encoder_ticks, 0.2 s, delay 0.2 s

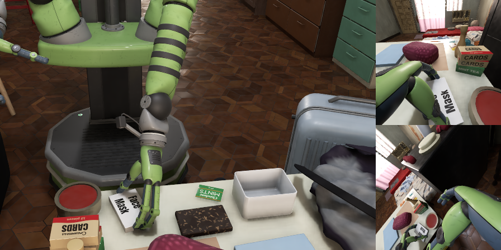R joints 2 16 -7 133 -13 -19 78, 614 -227 272, 50 72 -49, 59 -69 -41, 118, tips 15 -28 141, 23 110 144, 6 110 144. L joints -13 70 -7 77 42 -11 -13, 811 3 19, 12 -43 -90, -96 -29 0, 115, tips 15 26 142, 23 -104 144, 6 -104 144. Torso joints 282. Camera 1528 -27 679, -84 19 -51, 19 98 5
2072,2226,1965,3564,1904,1835,2930,118,15,-28,141,23,110,144,6,110,144,1898,2848,1966,2925,2526,1926,1899,115,15,26,142,23,-104,144,6,-104,144,282

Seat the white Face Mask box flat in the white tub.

2072,2225,1965,3565,1904,1835,2930,118,15,-28,141,23,110,144,6,110,144,1873,2816,1940,2950,2546,1933,1899,100,15,15,146,23,-96,145,6,-99,144,282
